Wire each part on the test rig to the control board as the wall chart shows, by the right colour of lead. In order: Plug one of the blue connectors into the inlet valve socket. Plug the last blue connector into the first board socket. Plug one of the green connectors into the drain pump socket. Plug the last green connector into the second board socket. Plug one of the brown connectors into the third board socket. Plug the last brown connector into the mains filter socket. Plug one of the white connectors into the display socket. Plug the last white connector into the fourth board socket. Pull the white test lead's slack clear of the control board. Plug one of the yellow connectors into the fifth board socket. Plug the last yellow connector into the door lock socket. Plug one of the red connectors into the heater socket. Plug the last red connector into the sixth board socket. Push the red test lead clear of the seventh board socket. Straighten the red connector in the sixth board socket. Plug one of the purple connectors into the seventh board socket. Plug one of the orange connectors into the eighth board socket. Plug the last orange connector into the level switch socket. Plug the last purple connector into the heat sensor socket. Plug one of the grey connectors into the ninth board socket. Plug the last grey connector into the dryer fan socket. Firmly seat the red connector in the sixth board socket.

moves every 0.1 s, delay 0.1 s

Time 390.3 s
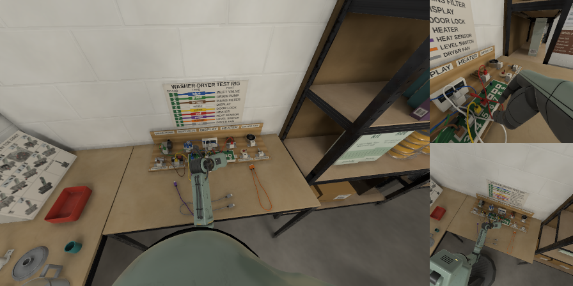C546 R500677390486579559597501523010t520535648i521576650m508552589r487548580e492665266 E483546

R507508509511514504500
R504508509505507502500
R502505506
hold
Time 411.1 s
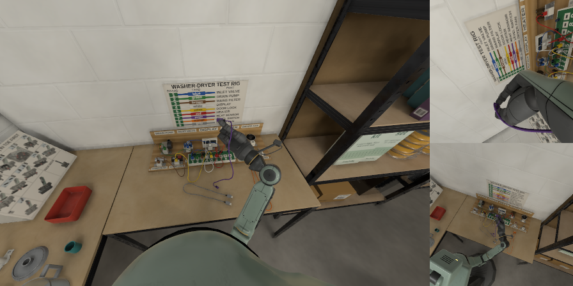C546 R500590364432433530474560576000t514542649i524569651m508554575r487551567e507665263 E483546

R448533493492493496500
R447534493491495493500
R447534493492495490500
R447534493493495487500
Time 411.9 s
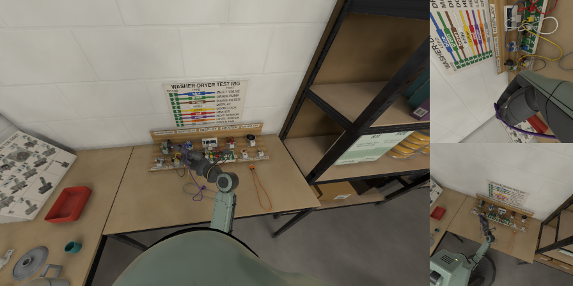C546 R453620358412462530485580558001t514542649i521569651m508554575r487551567e496667249 E483546

R460526496498497483500
R469523496498498485500
R480523496498500487500
R490524496498502488500
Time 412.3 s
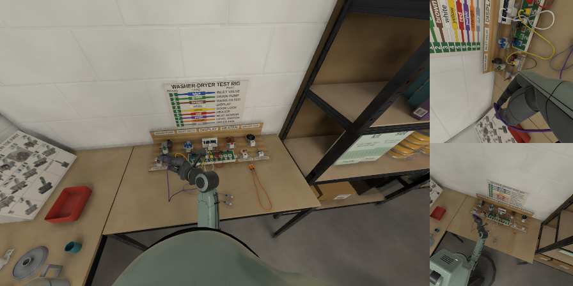C546 R436633356405484528502583555001t514542649i521569651m508554575r487551567e495667248 E483546

R508524495498506487500
R527524495499511485500t508526491i505474489
R543522498500516482500t507523493i504477491
R553520500501519480500t508525492i505475490
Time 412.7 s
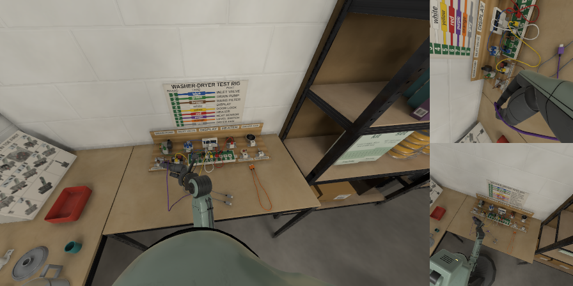C546 R443645354408504539526581552001t514542649i521569651m508554575r487551567e496667240 E483546

R557519503501521479500t508528490i505472488
R558519505500521478500t508529489i503471487
R559519504498521478500
R559519502498520479500
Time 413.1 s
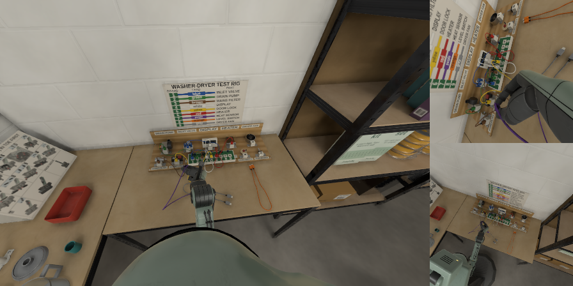C546 R469654357430531564564566539000t513543649i524569651m508554575r487551567e496667234 E483546

R559519500497519480500
R559519499496520481500
R557519499495519482500
R555518501495518483500
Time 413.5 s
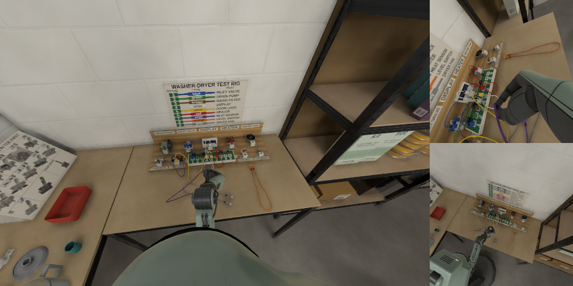C546 R496664357462551577588545514000t513542649i523569651m508554575r487551567e496666232 E483546

R548513505496516486500
R538508509497513489500
R530504515497510491500
R523501522498508492500
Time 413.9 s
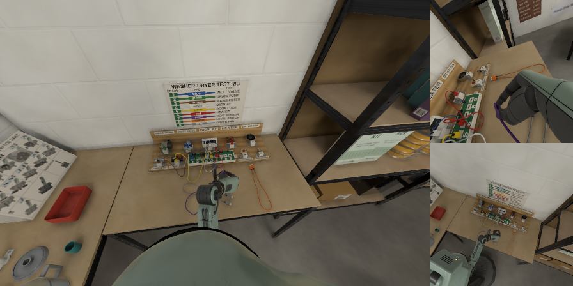C546 R516669360488560579596528493000t513542649i523569651m508554575r487551567e495667238 E483546

R512497532499506492500
R501494541499504492500
R487497545498500493500
R476503545497497494500
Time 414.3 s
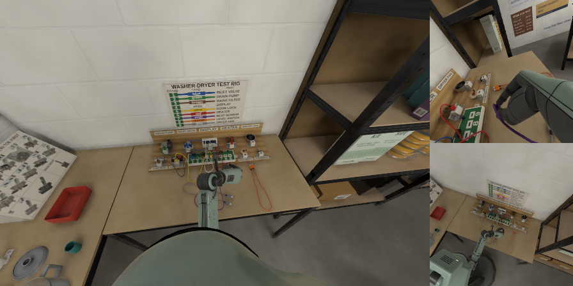C546 R520668375501562578598516486000t513542649i523569651m508554575r487551567e494666256 E483546

R474510539496496496500
R478515532495497498500
R486517523494498499500
R492516516494498500500
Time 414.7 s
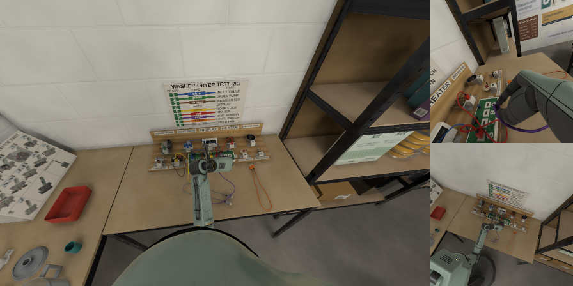C546 R510673391501567574599510490000t513542649i523569651m508554575r487551567e491664270 E483546

R496513510496499500500
R498510506497499500500
R498510505497499500500t509525491i503474489
R499509505497500499500t508518495i501481493
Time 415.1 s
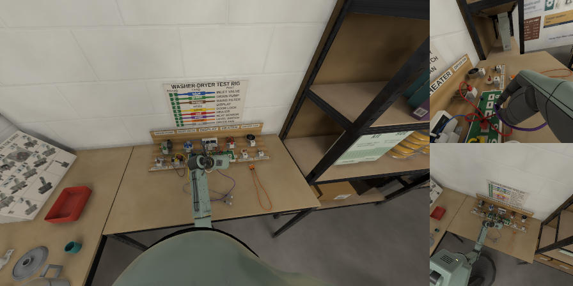C546 R508679395500572569599508491000t513542649i523569651m508554575r487551567e490662274 E483546

R500505503t508515496i502485495
hold
hold
hold
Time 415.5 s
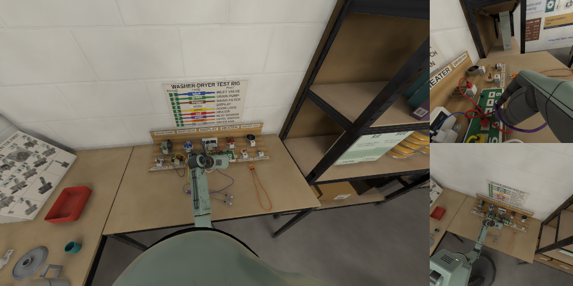C546 R508681396501573568599507490002t515541649i522569651m508554575r487551567e490662275 E483546

hold
hold
hold
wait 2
R500500506500500502500
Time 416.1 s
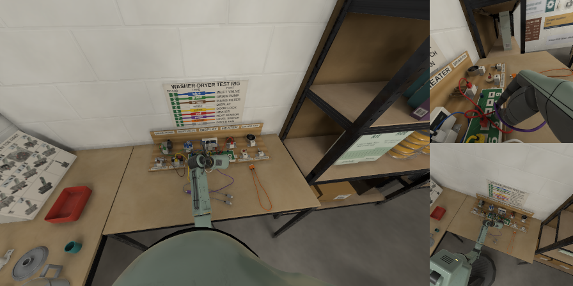C546 R508681396501573568599507490002t515541649i522569651m508554575r487551567e490662275 E483546

R501500511500500503500
R502501515500501504500
R502501516500501504500
R501501513500501505500t505517495i502483494
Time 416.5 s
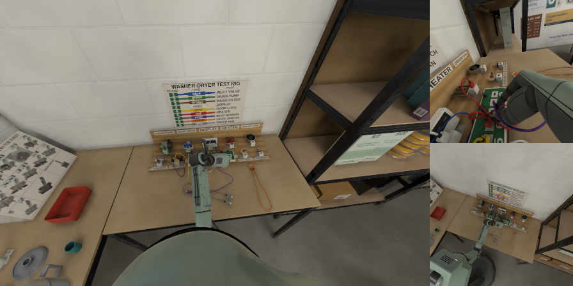C546 R509681401498573568599512489002t515541649i522569651m508554575r487551567e490660280 E483546

R501502510501501505500t505516496i502484495
R501504506
R500504504
R500505502
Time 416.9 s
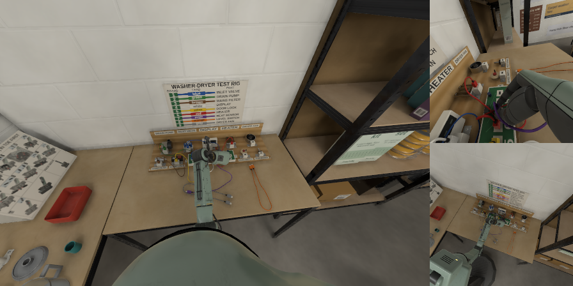C546 R509683405495573569598517489002t516541649i522569652m508554575r487551567e490659283 E483546

R500505500
R500504500
R499504500t505518495i503482494
R499505500t504521494i503479493
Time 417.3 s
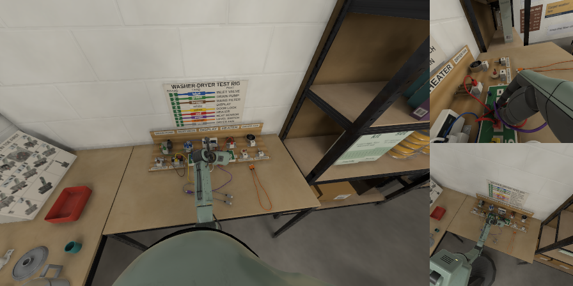C546 R509684405495572569598517489002t516541649i522569652m508554575r487551567e490659283 E483546

R499505500t505523492i504477491
Rt505526491i504474490
Rt505528490i504472488
R500504501t506530489i502470487
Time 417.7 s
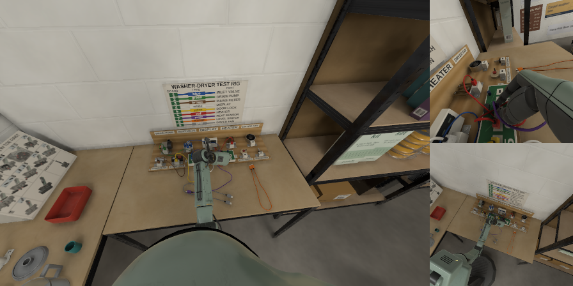C546 R509685405495572569598517489001t517542649i525569652m508554575r487551567e490659283 E483546

Rt506530489
hold
hold
R498504500499502498500
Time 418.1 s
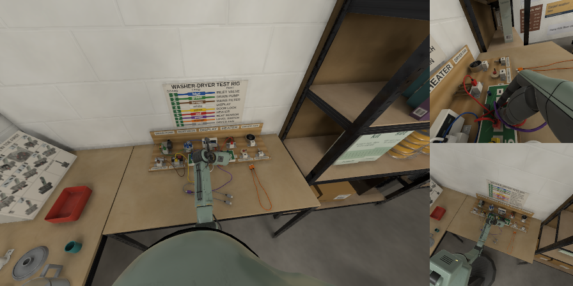C545 R509685405495572569598517489001t516541649i521569651m508554575r487551567e490659283 E483546

R497504500499503497500
R498506501499501498500
R499507501499498499500
R500509500499496499500
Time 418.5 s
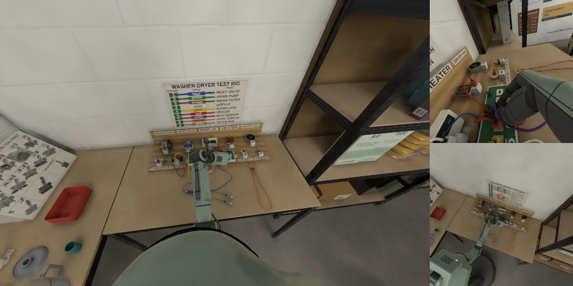C545 R509685405499572569598514487001t516541649i521569651m508554575r487551567e490659283 E483546

R500511501499495500500
R500512501499495500500
R500513501499496500500
R500513502
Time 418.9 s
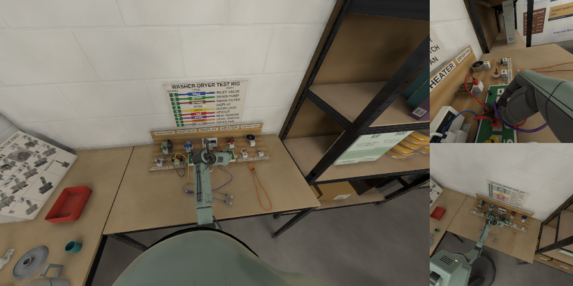C545 R509686406494572569599514494001t516541649i521569651m508554575r487551567e491660281 E483546

R499511501
R499511501
hold
R499507501
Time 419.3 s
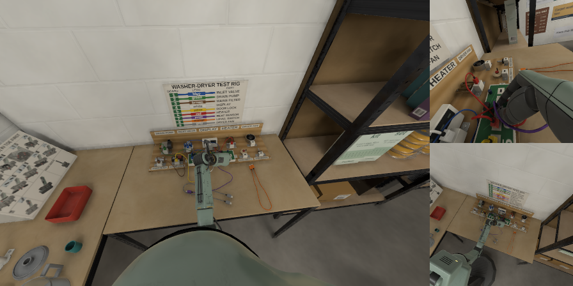C545 R509686406494572569599514495001t516541649i521569651m508554575r487551567e491660281 E483546

R499503500
R499500500
R500499500
R500499500
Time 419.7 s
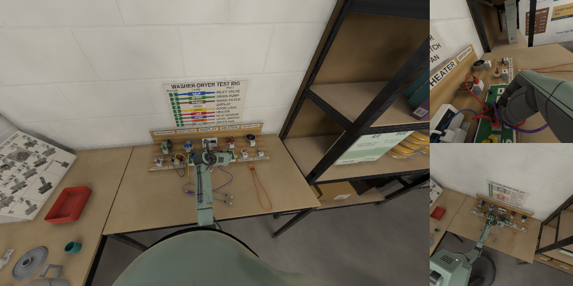C546 R509686405494573568599514495001t516541649i521569651m508554575r487551567e491660280 E483546

Rt506527490i505473489
Rt505520494i503480493
Rt505516496i503483495
hold
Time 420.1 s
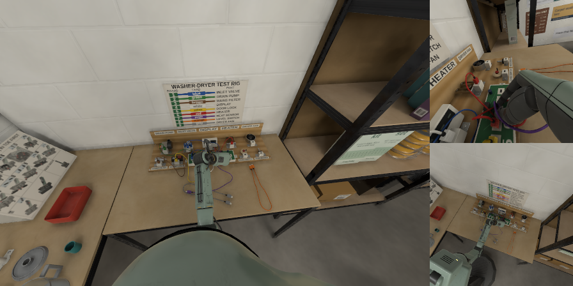C546 R509686405494573568599514495002t515541649i521569652m508554575r487551567e491660281 E483546

Rt505517495
Rt505518495
R499502500
R499504500
R499505500t504513496i501487495m500499503r500499502
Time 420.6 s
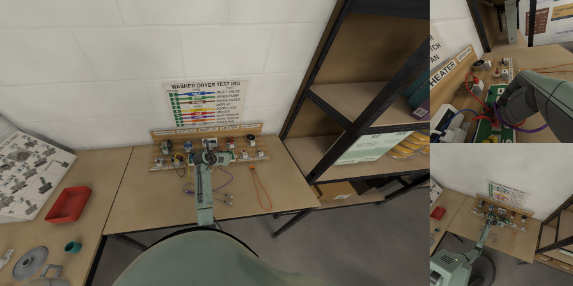C546 R509686405494572569599514495002t516541650i522569652m508554575r487551567e491660281 E483546

Rt504505498i500496497m500498509r500497507
Rt503500499i499503499m499501510r500498508
Rt503500499i500503499m499500509r500499507
R500503500t503500500m500500506r500500506
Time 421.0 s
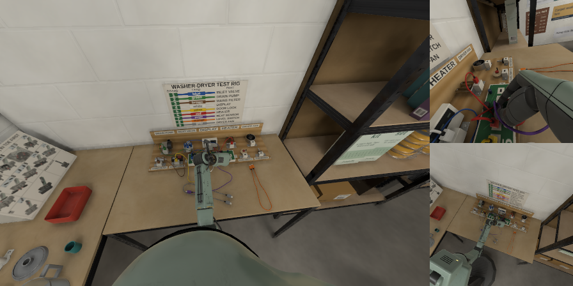C546 R509687405494572569599514495003t517540649i521572651m508554586r487549576e491660280 E483546

Rt503500500
Rt503500500
Rt503498500i499503500
R501502500499498500500t503496500i498506500
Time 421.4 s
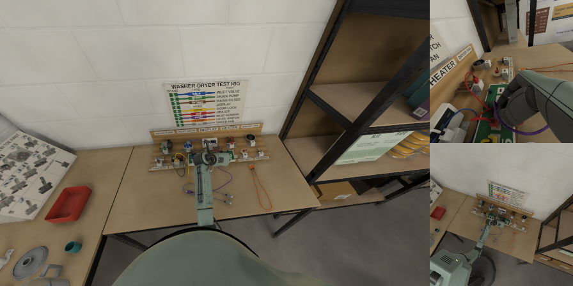C546 R509687405493572569599514495003t518540648i522572650m508553589r487549580e491660280 E483546

R502501500500497500500t503495500i498507500
R502500500500497500500t503495500i498507500
R502499500500497500500i498507501
Rt502496501i498506501
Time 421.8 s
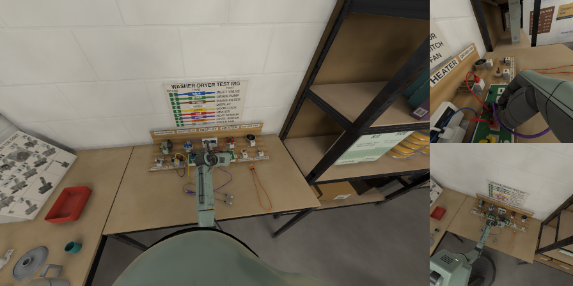C546 R509686405490573568599514500009t520537648i521576649m508553589r487549580e492661279 E483546

Rt502497501
hold
hold
R502489493t501498501i499503501
R506478486498499500500
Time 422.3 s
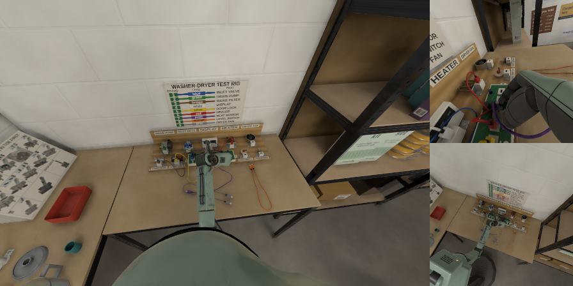C546 R510686404490573568599514500011t521535649i520578650m508553589r487549580e492661278 E483546

R510475486491493498500i500500501
R513478489485486496500t498502500i500497500
R515482492482481496500
R515486495481479496500i500497499
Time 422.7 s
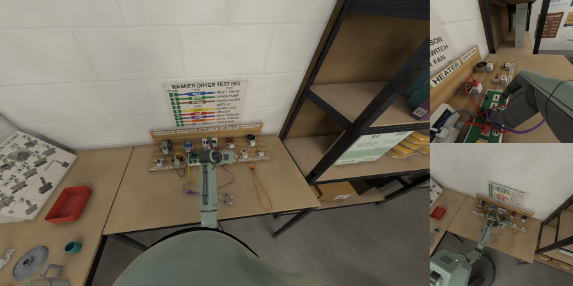C546 R514676398484583554599511513011t520535649i520578651m508553589r487549580e495660281 E483546

R515488496481477496500i500500499
R515491496482475496500t500497500i500503500
R515493497483473497500
R516495498484470498500
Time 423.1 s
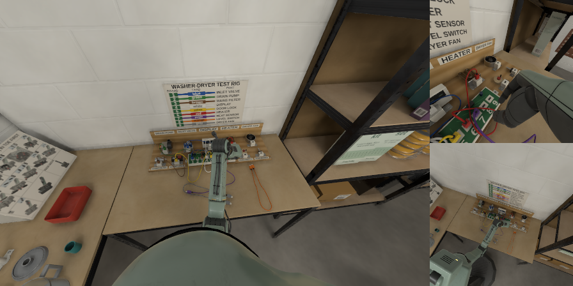C546 R520672395476595522589513544012t519535649i521578650m508553589r487549580e501655291 E483546

R517495498485468498500
R517497498487467499500
R516498498490465500500
R516498497493463500500
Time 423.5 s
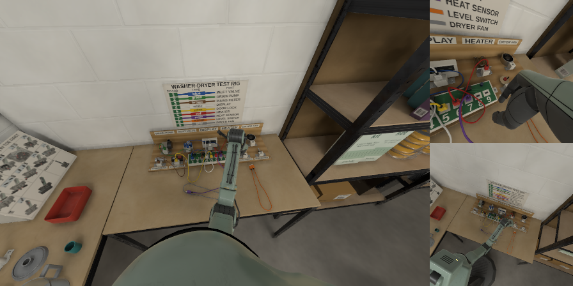C546 R527671392475596488558524577014t519533649i521579650m508553589r487549580e510649300 E483546

R516499497495463500500
R515500497498463501500
R515500497502463501500
R515501496505463501500
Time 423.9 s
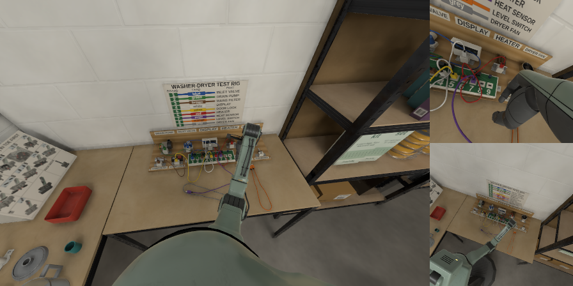C546 R535671390487595472507529595014t519533649i521579650m508553589r487549580e519644305 E483546

R515502495507463501500
R515502494509464500500
R515502494512465500500
R514504494515466500500
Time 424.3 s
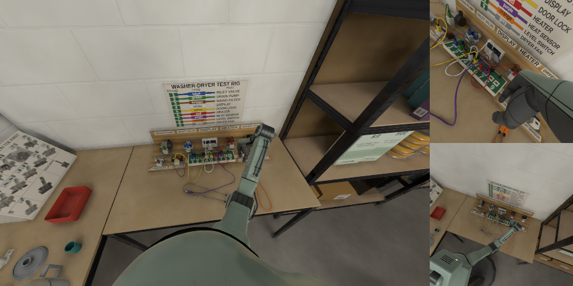C546 R542671389501598480455518587014t519533649i521579650m508553589r487549580e525642304 E483546

R514505493517467499500
R514506493518469498500
R515506493520471498500
R514507493522472497500
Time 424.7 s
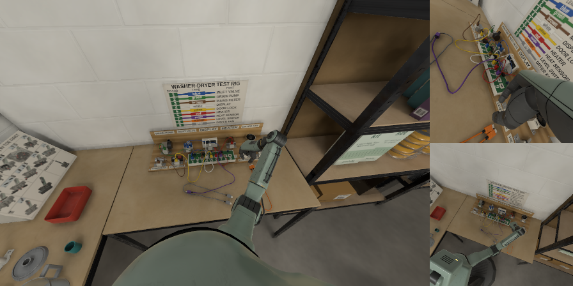C546 R548673387507599509418500557014t519533649i521579650m508553589r487549580e530644299 E483546

R513509493523474496500
R513510494523476496500
R512512494523478495500
R511514494524480494500
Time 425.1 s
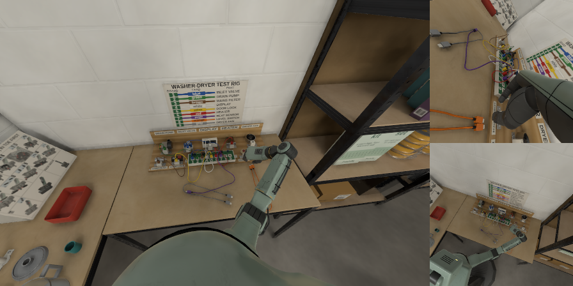C546 R554677386502589545402492520014t519533649i521579650m508553589r487549580e533647292 E483546

R510515495523483494500
R508515496520486495500
R505515497512492497500
R503514499
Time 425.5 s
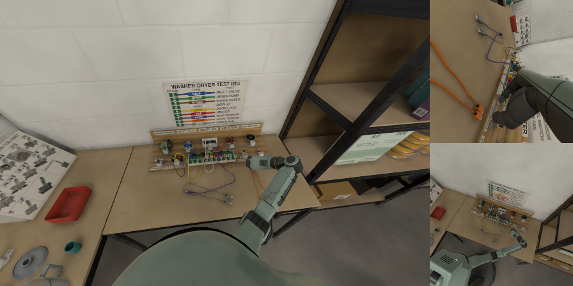C546 R558683385494571571400497494014t520533649i521579650m508553589r487549580e534649287 E483546

R501509500
R500503500500500499500
hold
hold
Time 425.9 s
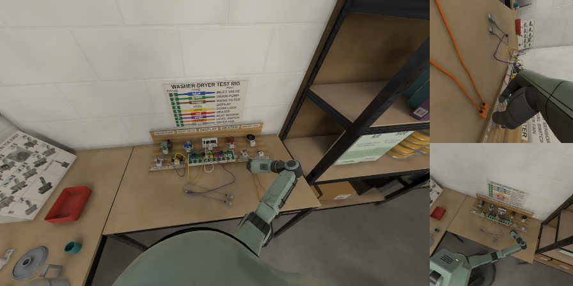C546 R558686385494569572400498493014t519533649i521579650m508553589r487549580e534649286 E483546

hold
R500508497t500504500i500498500
R500516495t500507499i500495500
R500520494i500494500
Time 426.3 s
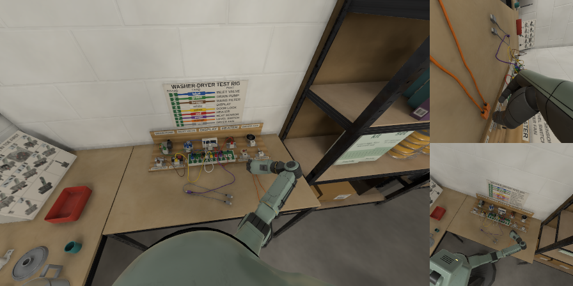C546 R558689384494570572400498493010t520536649i521577650m508553589r487549580e534650285 E483546

R501519495500501500500i500498499
R500515497t500506499i501495499m500500498r500500498
R500509499t500498500i500499500m500499500r500499500
R500505500t500501499i500496499m500499500r500500499
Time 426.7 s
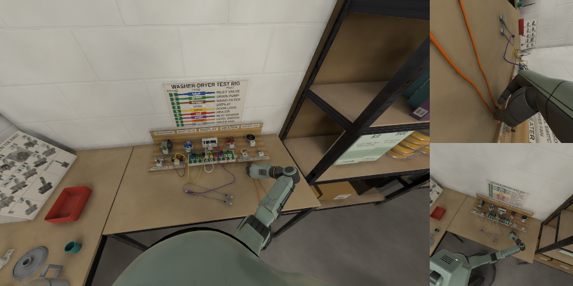C546 R558696382494569572400498494002t519542648i521572650m508553588r487548579e533651284 E483546

Rt501503499i500495499m500500498r500500498
Ri501495499m500500496r500500497
Rm500500496r500500496
Rt502503500m500500496
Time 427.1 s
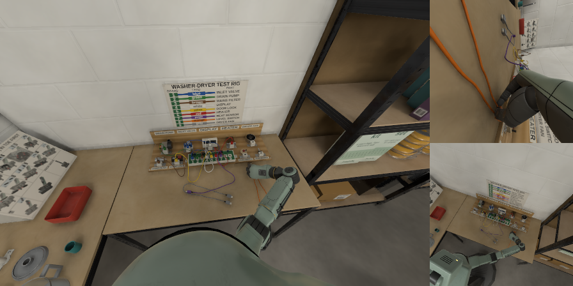C546 R558696383495569572400498494000t518543647i522568649m508552585r487548576e533651284 E483546

Rm500500497r500501497
Ri500498500m500500497
Rt502503499i501497499
hold
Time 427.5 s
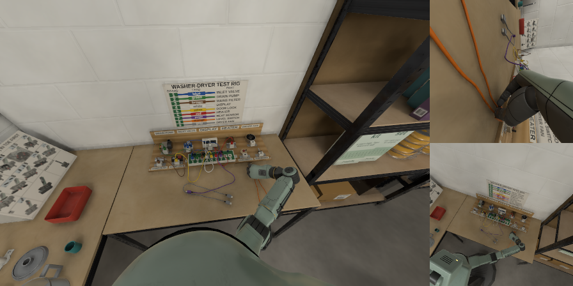C546 R558696383495569572400498494000t518544648i522568649m508552582r487549573e533651284 E483546

Rt502503499
hold
Ri500497500
hold
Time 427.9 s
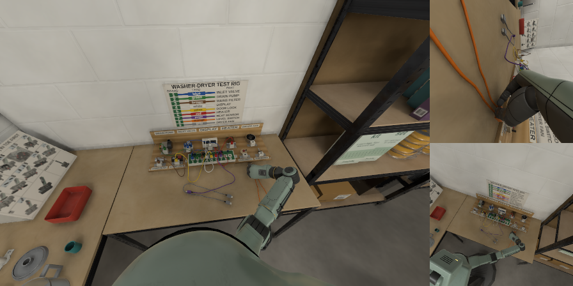C546 R558696383495569572400498494000t518544647i522567649m508552581r487549573e533651284 E483546

hold
hold
Rt502503500
hold
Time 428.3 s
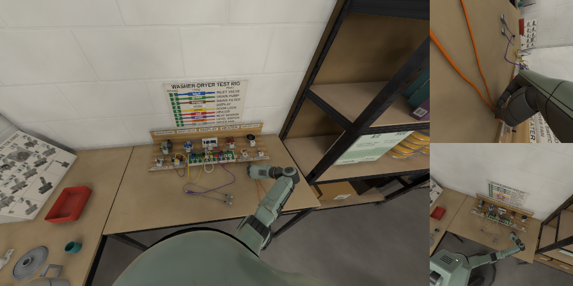C546 R558696383494569572400498494000t518545647i522567649m508552581r487549573e533651284 E483546

Ri501497499
Rt502503500
R500502500
Rt501503499i500496499
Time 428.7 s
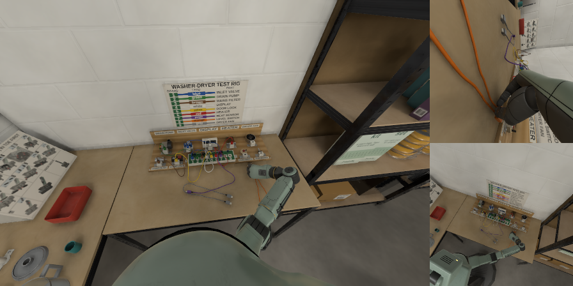C546 R558696383495569572400498494000t519545648i522567649m508552581r487549573e533651284 E483546

Rt501503499
hold
Rt502504499i501496499
Rt502505499i501495498r500501499
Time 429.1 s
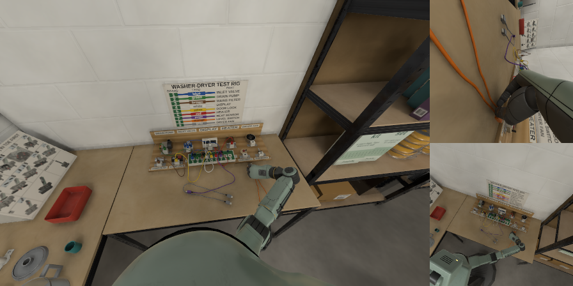C546 R558696382495569572400498494000t518546648i522566650m508552581r487549573e533651284 E483546

Rt502506499i501494498m500501499r500501498
R497500500i501493498m500501498r500501498
R493498500t502507498i501492497m500501497r500501498
R489497500t502503499i501497499
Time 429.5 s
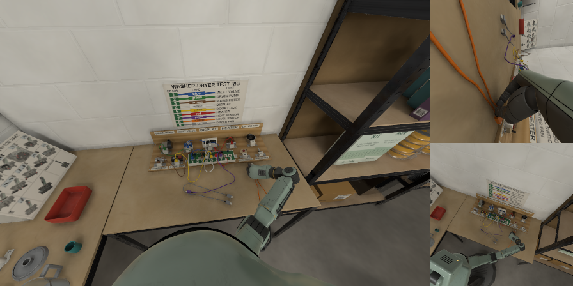C546 R557695382495569572400498494000t519548648i522563649m508553579r487551571e532651284 E483546

R486497499m500499500
R486499499m500499501r500499500
R487502499t501502500i500499500m500500501
R489504499
